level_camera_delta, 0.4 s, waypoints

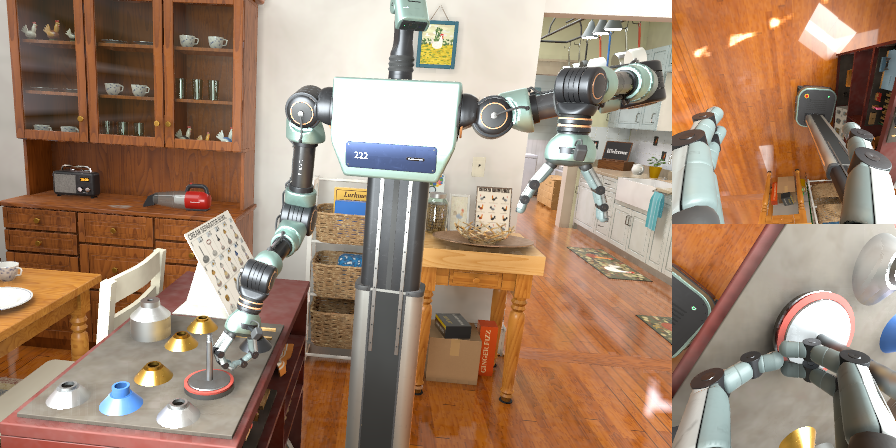R -221 623 1160, -25 95 -18, -77 -31 -56, 0, tips 0 -9 128, 12 4 129, -12 4 130. L 451 167 1009, 0 100 0, -97 0 24, 126, tips 0 75 145, 12 -74 147, -12 -74 147. Base. Camera 667, 1 21 98, 100 -5 0

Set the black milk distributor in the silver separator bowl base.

R509490506500500500526t500484502i500518502m500517501 L500500500500500500500
